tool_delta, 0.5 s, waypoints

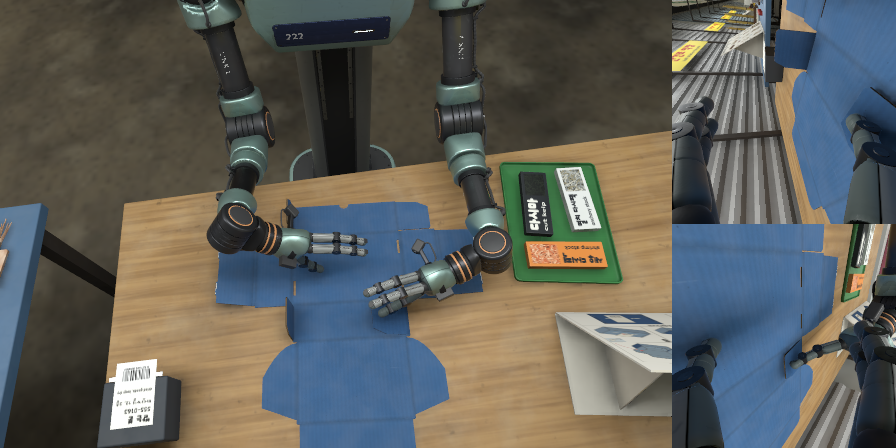R -42 849 340, 77 64 0, 64 -77 2, 126, tips 0 -72 147, 12 74 147, -12 74 147. L 41 830 235, -91 21 -37, 19 98 8, 126, tips 0 71 147, 12 -74 147, -12 -74 147. Base. Camera 922, -5 90 44, 100 5 0

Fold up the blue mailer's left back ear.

R502486512496501501500t500471483i500500500m500500500 L497495496499500500499t500507497 B500500500
